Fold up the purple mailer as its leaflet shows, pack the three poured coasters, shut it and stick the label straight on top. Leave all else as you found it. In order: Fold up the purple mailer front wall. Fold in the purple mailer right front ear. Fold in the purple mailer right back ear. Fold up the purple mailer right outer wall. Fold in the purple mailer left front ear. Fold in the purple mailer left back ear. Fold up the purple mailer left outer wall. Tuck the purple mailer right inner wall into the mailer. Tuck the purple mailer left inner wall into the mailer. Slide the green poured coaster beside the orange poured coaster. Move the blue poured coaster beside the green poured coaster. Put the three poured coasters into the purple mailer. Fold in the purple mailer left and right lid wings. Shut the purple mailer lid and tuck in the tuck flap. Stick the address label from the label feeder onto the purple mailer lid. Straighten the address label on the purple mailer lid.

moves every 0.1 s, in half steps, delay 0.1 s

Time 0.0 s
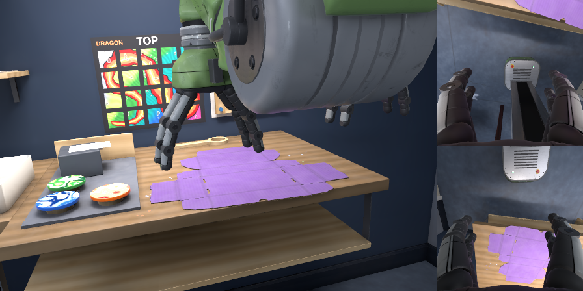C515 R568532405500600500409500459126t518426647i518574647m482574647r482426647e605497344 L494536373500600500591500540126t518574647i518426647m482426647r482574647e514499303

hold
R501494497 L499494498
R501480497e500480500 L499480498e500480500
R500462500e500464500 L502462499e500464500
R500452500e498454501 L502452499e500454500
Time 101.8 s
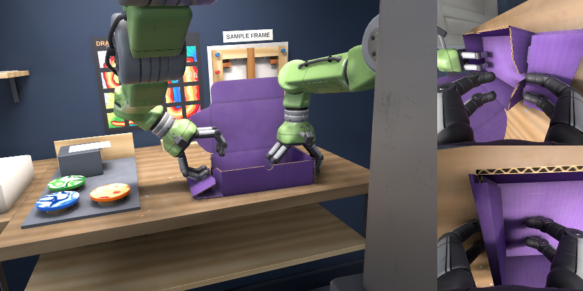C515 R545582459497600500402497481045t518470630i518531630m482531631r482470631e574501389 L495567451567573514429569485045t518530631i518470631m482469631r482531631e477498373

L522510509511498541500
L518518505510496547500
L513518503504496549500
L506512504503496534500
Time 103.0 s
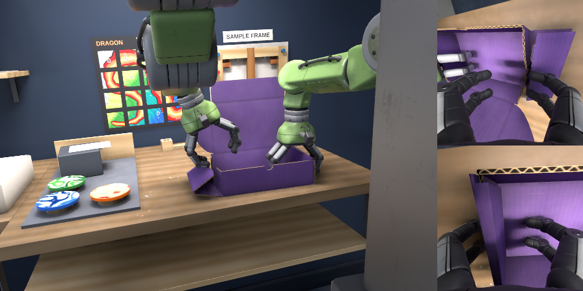C515 R545582459497600500402497481045t518470630i518531630m482531630r482470631e573501389 L494560450539591511410541483071t519544644i518457644m482457644r482543645e485499368

L410490475499502462500t500500503
L410504475504502462500
L441506484504500476500t499498499
Lt500500499
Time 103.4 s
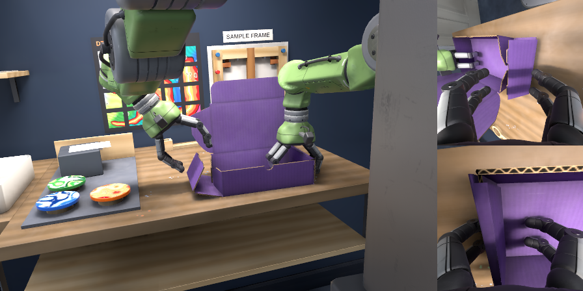C515 R545582459497600500402497481044t518470630i518530630m482530630r482470631e574501389 L477559446560579512423561484072t519544647i518456646m482456647r482544647e473497369

hold
Lt500501500
L503500501
Ri500510505
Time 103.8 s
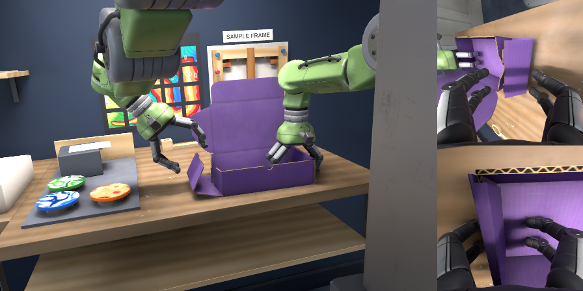C515 R545582459497600500402497481044t518470630i518530630m482531630r482470631e573501389 L478559446560579512423561484072t519544646i518456646m482456647r482544647e473497369

L502506499502500495500t500505500i500494500m500495500r500505500
Ri500511505 L505516497508502485500t500511500i500489500m500489500r500511500
L507528496511502477500t500512500i500487500m500487500r500513500
L504536498508500476500r500509500
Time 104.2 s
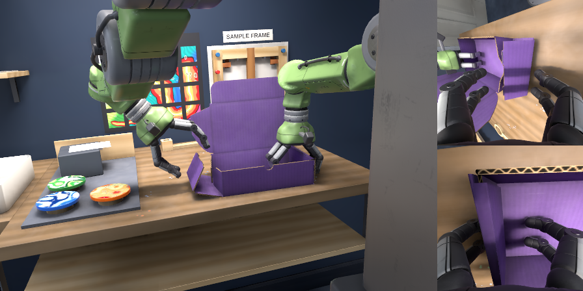C515 R545582459497600500402497481044t518470630i518530630m482531630r482470631e573501389 L478562445568572515429569488090t518554647i518447647m482447647r482553647e471498370

L502536499505500478500t500504500
L503528501505500482500
L512516501503500487500
L524504504501500493500
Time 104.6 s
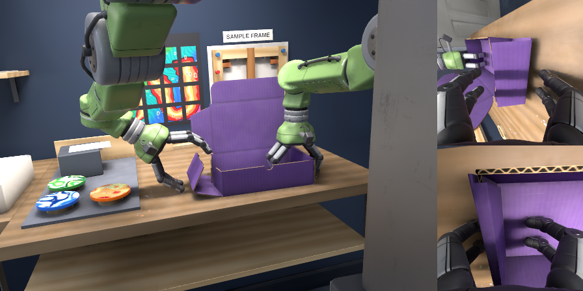C515 R545582459497600500402497481044t518470630i518530630m482531630r482470631e574501389 L480567445577561517439579491098t518557647i518443646m482443647r482557647e466497373

L534500506
Ri500512506 L537500506
L529496506502500499500
L519490502501500497500t500501500
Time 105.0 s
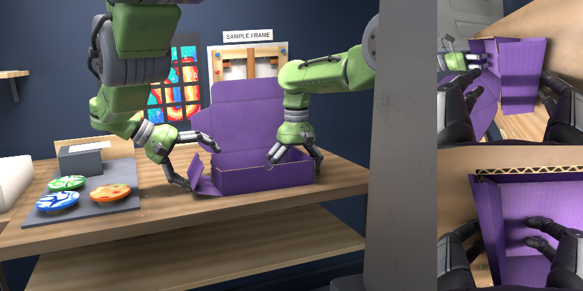C515 R545582459497600500402497481045t518470630i518530630m482531631r482470631e573501389 L486567446578561517440579491098t518557647i518443646m482443647r482557647e470499373

L513480505500500496500
L513472509
L517468512
L524470513
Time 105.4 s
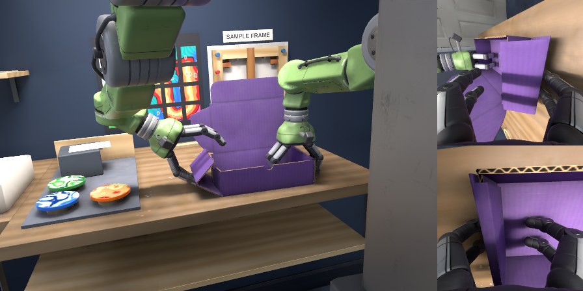C515 R545582459497600500402497481045t518470630i518530630m482531631r482470631e573501389 L489562448579559517441581491099t518558647i518443646m482443647r482559647e471498372

L530476516
Rm500499502 L533484517t500499500
L527490514r500498500
hold
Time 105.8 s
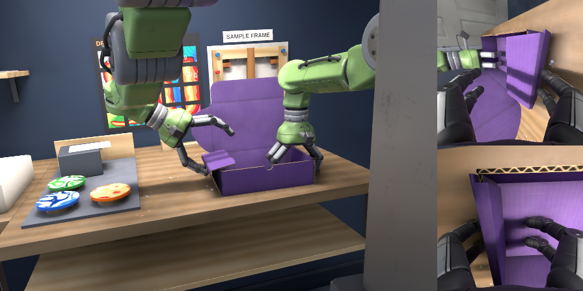C515 R545582459497600500402497481045t518470630i518530630m482531631r482470631e573501389 L495558451579559517441580491100t519558646i518443646m482443647r482559647e474498372

Lr500497500
Lt500498500
hold
Ri500513506 L503502501t500499500i500506500m500505500r500499500
L504502503i500512500m500510500
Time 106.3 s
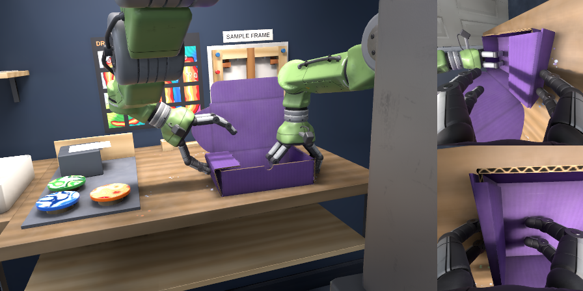C515 R545582459497600500402497481044t518470630i518530630m482531631r482470631e573501389 L495558451579559517442581491098t519558646i518443646m482443647r482558646e474498373

L503504505i500513500m500511500
Ri500513505 L502506504501500502500i500512495m500511497
Rm500499501 L501508502500500504500i500512489m500512491
L502508499500500504500i500513485m500512487
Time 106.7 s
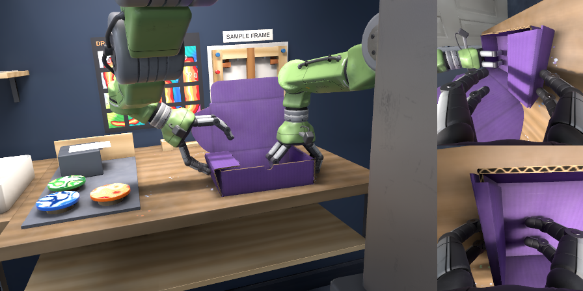C515 R545582459497600500402497481045t518470630i518530631m482531631r482470631e573501389 L495559452578560517440580491082t519558646i518460642m482458644r482558646e474498373

L502506499498500505500t500498501i500509491m500511489r500498501
L502506499498500505500t500491501i500503504m500504504r500488501
L501506502500500504500
L501506502500500504500t500488500i500503501m500503502r500486501
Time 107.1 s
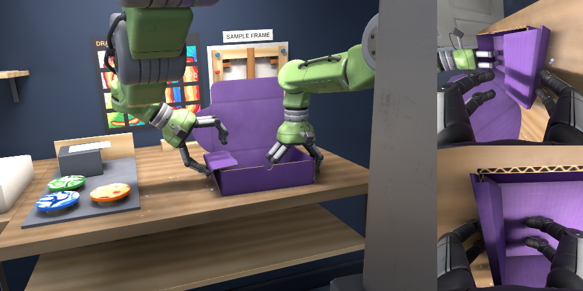C515 R545582459497600500402497481045t518470630i518531631m482531631r482470631e573501389 L495561452575564517437577491069t519552647i518467639m482466641r482553647e475498373

L503506501499500507500i500505496m500505496r500489500
L504508500499500507500i500504494m500505494
L505510502499500507500t500495500i500503495m500503495r500492500
Rm500498501 L507510501497500508500t500495500i500502495m500502495r500492500
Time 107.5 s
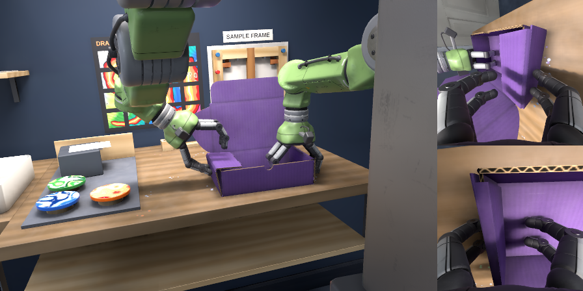C515 R545582459497600500402497481045t518470630i518531630m482531631r482470631e573501389 L495562452572567516433574490057t519545647i518472634m482472636r482545647e476499372

L507512501498498510500t500495499i500503495m500502494
L510514502499498512500t500494499i500504496m500503494r500493499
L510516502497500513500i500503498
L507516501495500513500
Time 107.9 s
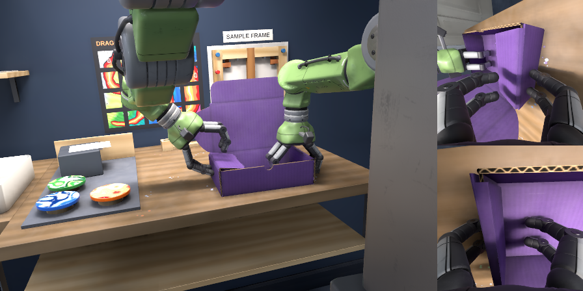C515 R545582459497600500402497481045t518470630i518530630m482531631r482470631e573501389 L496565452566573516427568488046t519538646i518476629m482475629r482538646e478499372

L507516501497500517500
L507514501501500520500
L508512498503498523500
L508510498503498528500
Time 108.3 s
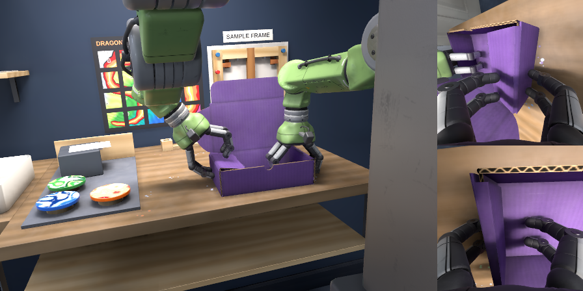C515 R545582459497600500402497481045t518470630i518530630m482531631r482470631e573501389 L497568452555582516419557487045t519538646i518477629m482476628r482537646e482501370

L507512501503498530500
L506514504505498533500m500500501
Ri500513505 L504514504504498527500
L502508504503498514500
